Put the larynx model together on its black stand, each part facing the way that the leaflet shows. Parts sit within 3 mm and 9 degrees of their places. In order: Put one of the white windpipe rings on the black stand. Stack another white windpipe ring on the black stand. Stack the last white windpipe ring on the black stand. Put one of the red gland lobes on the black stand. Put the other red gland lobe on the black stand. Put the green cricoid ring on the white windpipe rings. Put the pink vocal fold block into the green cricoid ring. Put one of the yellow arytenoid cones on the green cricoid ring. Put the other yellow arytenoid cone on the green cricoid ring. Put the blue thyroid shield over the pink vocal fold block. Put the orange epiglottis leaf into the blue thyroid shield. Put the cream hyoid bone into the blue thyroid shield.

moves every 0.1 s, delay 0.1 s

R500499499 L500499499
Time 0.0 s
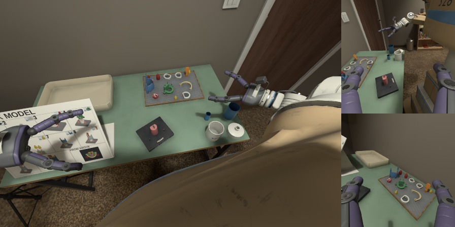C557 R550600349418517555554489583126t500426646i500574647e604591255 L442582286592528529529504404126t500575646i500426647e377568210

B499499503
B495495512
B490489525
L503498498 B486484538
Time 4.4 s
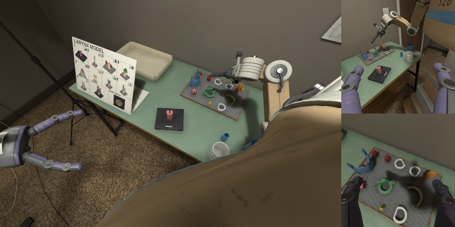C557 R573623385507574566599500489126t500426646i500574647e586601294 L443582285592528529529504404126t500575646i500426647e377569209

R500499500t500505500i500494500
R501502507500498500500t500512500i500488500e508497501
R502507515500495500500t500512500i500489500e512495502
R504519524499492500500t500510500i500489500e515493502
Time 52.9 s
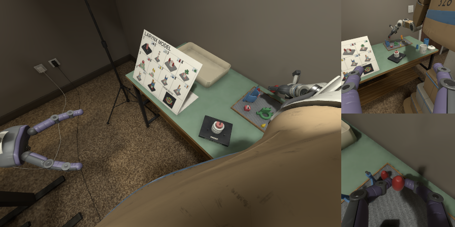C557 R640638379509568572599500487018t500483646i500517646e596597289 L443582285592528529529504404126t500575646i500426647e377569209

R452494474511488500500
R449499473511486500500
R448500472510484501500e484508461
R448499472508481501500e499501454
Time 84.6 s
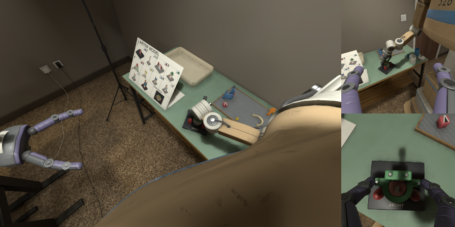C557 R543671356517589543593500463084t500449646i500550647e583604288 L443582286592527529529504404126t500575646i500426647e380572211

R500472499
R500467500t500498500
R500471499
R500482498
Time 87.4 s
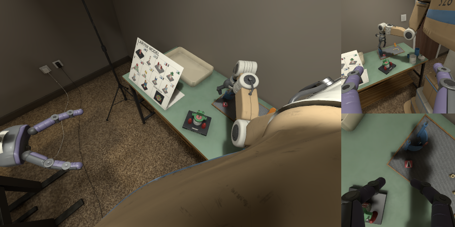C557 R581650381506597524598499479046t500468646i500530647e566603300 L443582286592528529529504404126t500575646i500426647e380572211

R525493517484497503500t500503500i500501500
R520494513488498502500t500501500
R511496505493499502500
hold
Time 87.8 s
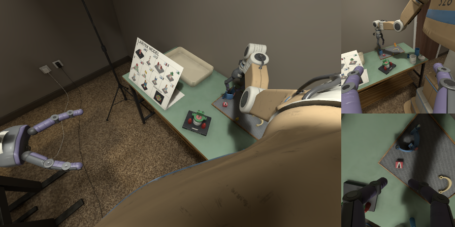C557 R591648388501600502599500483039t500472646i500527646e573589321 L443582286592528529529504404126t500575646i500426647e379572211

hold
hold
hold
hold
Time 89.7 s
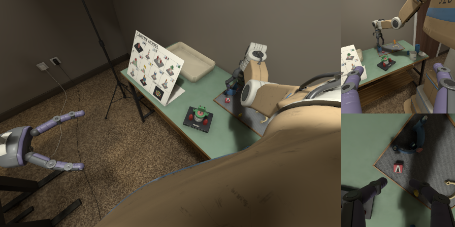C557 R592650388499600500599501483040t500472646i500528646e573587323 L443583286592528529529504404126t500575646i500426647e380574211

R500519499e498519503 L500520498e501522503
R500519499e497519504 L500520498e500522503
R500515498e498520503 L500515498e499521503
Re498512503 L500507498e500513503
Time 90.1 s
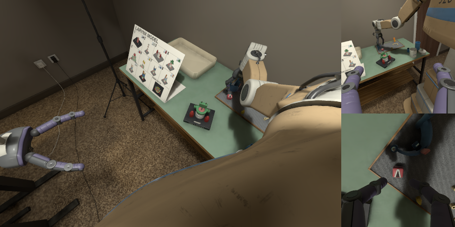C557 R592650388499600500599500483040t500472646i500528646e572586324 L443583285592528529529504404126t500575646i500426647e381574211

L500501498
R500497499
hold
hold
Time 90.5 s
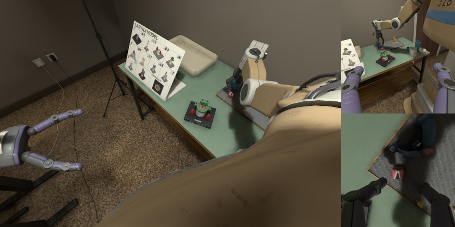C557 R592648388500600500599500483040t500472646i500528646e572586324 L443582285592528529529505404126t500575646i500426647e381574211

R499507499
R499516499501500499500
R499520498
R499519498
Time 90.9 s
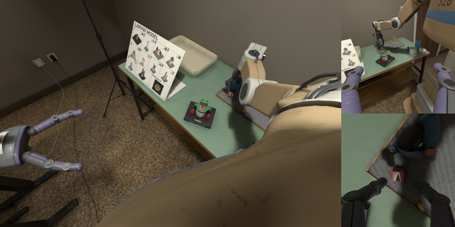C557 R592652388500600500599500483040t500472646i500528646e572586324 L443582285592528529529504404126t500575646i500426647e381574211

R499517498
R500513499
R500507499
hold
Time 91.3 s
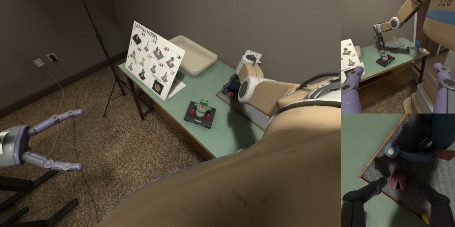C557 R592659388500600500599500483040t500472646i500528646e571585326 L443582285592528529529504404126t500575646i500426647e381574211

hold
hold
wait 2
R501498498
hold
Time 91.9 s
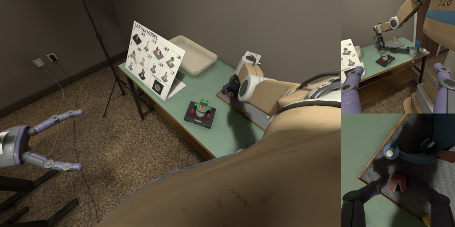C557 R592660388500600500599500483040t500472646i500528646e571584326 L443582285592528529529504404126t500575646i500426647e381574211

hold
hold
Rt500505500i500496500
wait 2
Rt500505500i500496500
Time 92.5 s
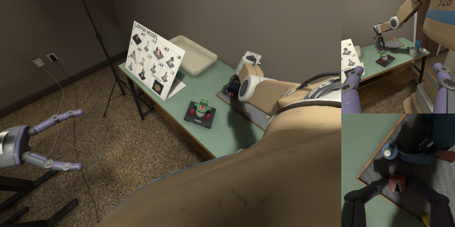C557 R592660388500600500599500483034t500475646i500526646e571584326 L443582285592528529529504404126t500575646i500426647e381574211

Ri500496500
Rt500504500
Rt500505500i500496500
Rt500502499
Rt500506498i500489497
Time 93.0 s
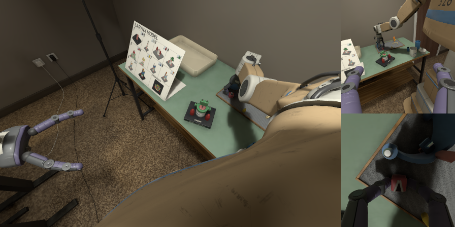C557 R592660388500600500599500483025t500481646i500522647e571584326 L443582285592528529529504404126t500575646i500426647e381574211

Rt500511495i500482493
Rt500512495i500481492
Rt500514495i500481493e496492508
Re494488512
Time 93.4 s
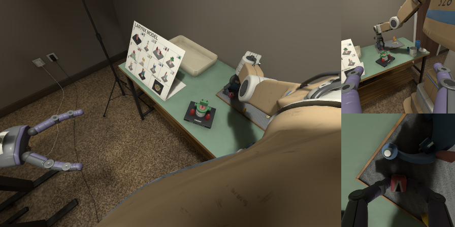C557 R592660388500600500599500483023t500481645i500520646e571584326 L443582285592528529529504404126t500575646i500426647e381574211

Re494484515
Re496482515
Re498478516
Re502476516
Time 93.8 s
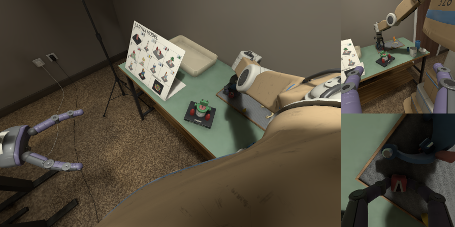C557 R592660388500600501599500483023t500481645i500520646e569579331 L443582285592528529529504404126t500575646i500426647e381574211

Re506474515
Re510473513
Re514474511
R498490498500498500500e512475509
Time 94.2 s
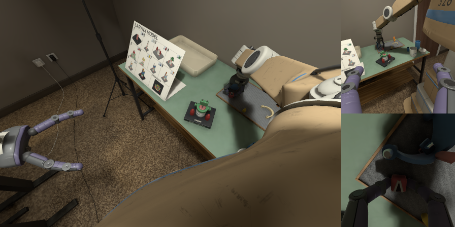C557 R592660388500600500599500483023t500481645i500520646e571569336 L443582285592528529529504404126t500575646i500426647e381574211

R496478498500495500500e506476509
R490471498500488500500e500479508
R482474497500478500500e497485506
R477477499500471500500e492489505
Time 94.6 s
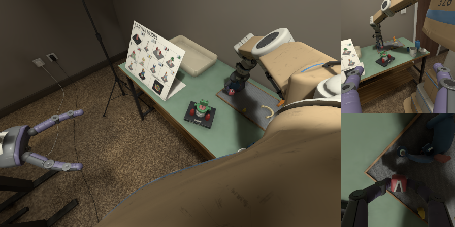C557 R590653389500600501600500495023t500481645i500520646e575559340 L443582285592528529529504404126t500575646i500426647e381574211

R476479498499468499500e475498505
R477480495499468499500e461503505
R475481494499468500500e459503503
R475480495499467500500
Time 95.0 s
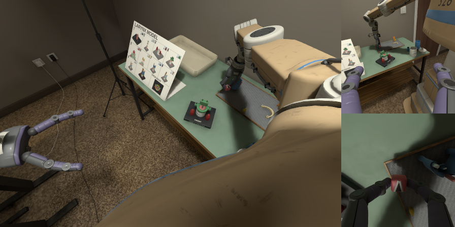C557 R580645389500600501593499538023t500481645i500520646e566557342 L443582285592528529529504404126t500575646i500426647e381574211

R477480498500467500500
R477480498500467500500e477487502
R477481498500468500500e478481503
R476480498499468500500e480479501
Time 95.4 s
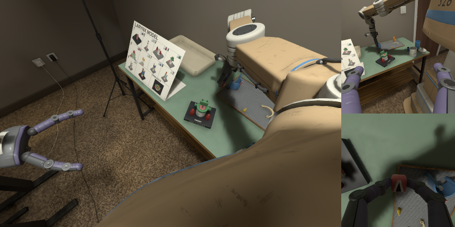C557 R571638389500600501566499575023t500481645i500520646e553556342 L443582285592528529529504404126t500575646i500426647e381574211

R476480498499467499500e481481501
R476480499500467500500e482482500
R477480499500468500500e484483499
R478480499500468500500e487482500
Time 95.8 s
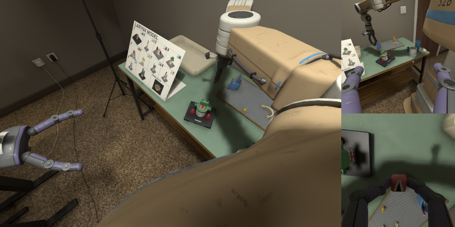C557 R561630390500600501526499597023t500481645i500520646e544548342 L443582285592528529529504404126t500575646i500426647e381574211

R477480499500468500500e488483499
R477481499500468500500e489486498
R477481499500468500500e490485498
R477481499499468500500e494484499
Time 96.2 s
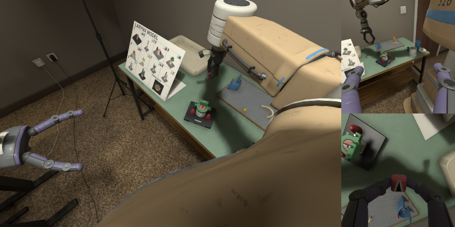C557 R551623390500600501480499598023t500481645i500520646e537542341 L443582285592528529529504404126t500575646i500426647e381574211

R477480499499468500500e494484498 Le500499502
R478480499500468500500e495485499
R478480499500468500500e496484499
R478483498500469500500e498489498
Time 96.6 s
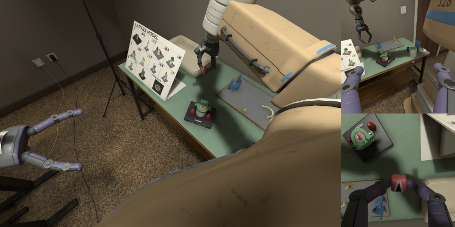C557 R542615391500600500439500579023t500481645i500520646e534535340 L443582285592528529529504404126t500575646i500426647e381574211

R477481499500468500500e500488499
R479482499500471500500e501489500
R483485499500475500500e504492501
R489489498500484501500e505496502
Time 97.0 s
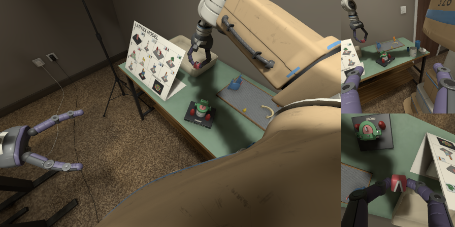C557 R533608391500600500411500546023t500482645i500520646e532529339 L443582285592527529529504404126t500575646i500426647e381574211

R495494497500492501500e504497501
hold
hold
hold
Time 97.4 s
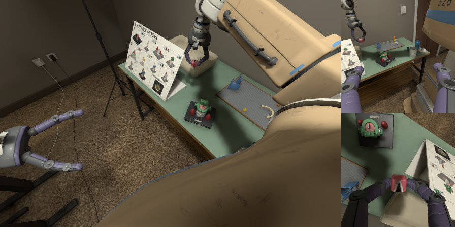C557 R530606391500600500407500536023t500482645i500520646e532527339 L443582285592528529529504404126t500575646i500426647e381574211

hold
hold
R502500497
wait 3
B497501500
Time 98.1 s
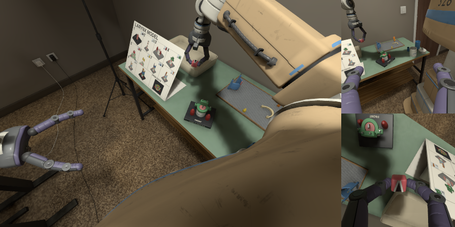C557 R530607391500600500407500536023t500482645i500520646e532528339 L443582285592528529529504404126t500575646i500426647e381574211

B487503500
B472507499
B458511499
R503496491 B449513499
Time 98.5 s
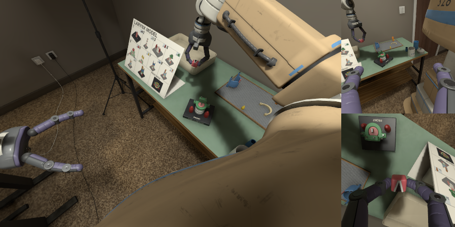C558 R531607390500600500407500536023t500482645i500520646e531527339 L444582284592528529529504404126t500575646i500426647e381574211

B443514499
B444514499
B450513499
B461510499
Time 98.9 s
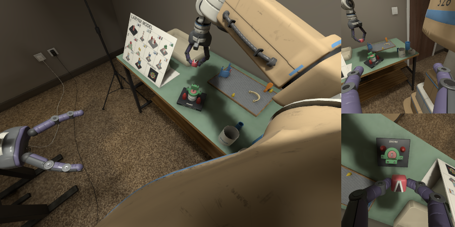C557 R531606391499600500407499536023t500481645i500520646e530527342 L443582285592528529529505404126t500575646i500426647e380574214

B475507499
hold
hold
hold
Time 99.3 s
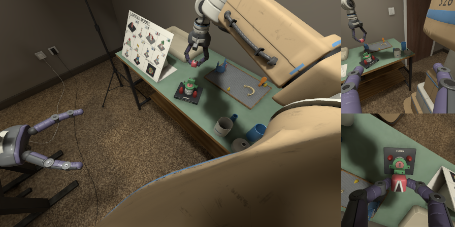C557 R530607392500600500407500536023t500481645i500520646e532528341 L442582286592527529529505405126t500575646i500426647e381574213

hold
R502496495500500500500
R502497495
hold
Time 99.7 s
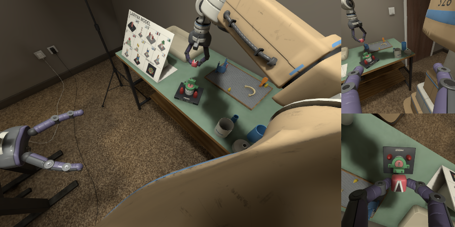C557 R531607391500600500407500536023t500481645i500520646e532528339 L443582285592528529529504404126t500575646i500426647e381574211

hold
hold
hold
R500512497
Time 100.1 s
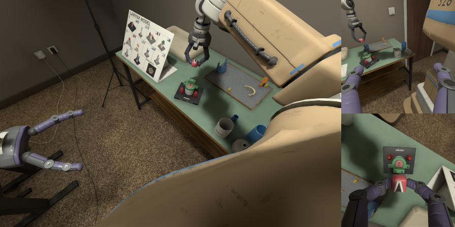C557 R531607391500600500407500536023t500482645i500520646e533528339 L443582285592528529529504404126t500575646i500426647e381574211

R498525497501500501500
R498533497
R500534498
R501534498t500512496
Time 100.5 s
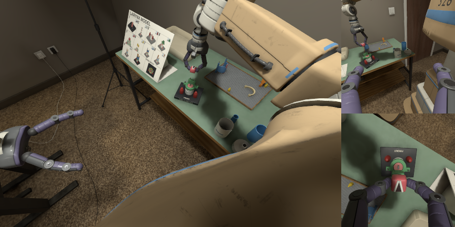C557 R530618391499600500407499536023t500482645i500520646e532533339 L443582285592528529529504404126t500575646i500426647e381574211

R501533497
R501531497
R501526498
R501514498501501500500
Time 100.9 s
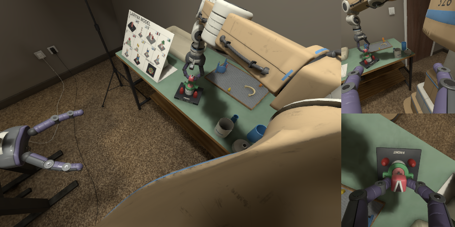C557 R530631391499600500407499536023t500481646i500520646e535543340 L443582285592528529529504404126t500575646i500426647e381574211

hold
hold
R501498497
hold
